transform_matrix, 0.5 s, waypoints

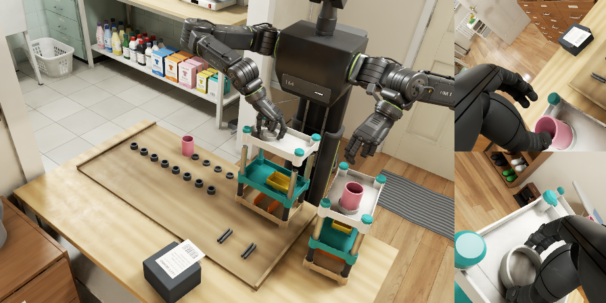R 445 41 1133, 8 4 -100, -24 97 2, 48, tips 13 9 104, 21 69 106, 5 70 105, -8 35 47, -18 35 43. L 504 320 1221, 0 0 -100, -97 26 0, 40, tips 13 -13 104, 20 -65 105, 5 -66 106, -9 -34 56, -18 -33 50. Base. Camera 1333 476 1796, -67 -44 -61, -58 81 6
right matrix: -0.968 -0.238 0.081 0.445 -0.235 0.971 0.042 0.041 -0.089 0.021 -0.996 1.133; gripper: 0.048; thumb: 0.013 0.009 0.104; index: 0.021 0.069 0.106; middle: 0.005 0.070 0.105; ring: -0.008 0.035 0.047; little: -0.018 0.035 0.043
left matrix: -0.256 -0.967 0.003 0.504 -0.967 0.256 -0.002 0.320 0.001 -0.004 -1.000 1.221; gripper: 0.040; thumb: 0.013 -0.013 0.104; index: 0.020 -0.065 0.105; middle: 0.005 -0.066 0.106; ring: -0.009 -0.034 0.056; little: -0.018 -0.033 0.050
base: 0.000 0.000 0.000

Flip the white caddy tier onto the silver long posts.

right matrix: -0.972 -0.232 0.026 0.444 -0.231 0.972 0.033 0.040 -0.033 0.026 -0.999 1.114; gripper: 0.033; thumb: 0.016 0.040 0.097; index: 0.018 0.052 0.103; middle: 0.005 0.055 0.101; little: -0.018 0.034 0.044
left matrix: -0.256 -0.967 0.003 0.504 -0.967 0.256 0.000 0.320 -0.001 -0.003 -1.000 1.221; index: 0.020 -0.066 0.105; middle: 0.005 -0.065 0.106; ring: -0.009 -0.034 0.055
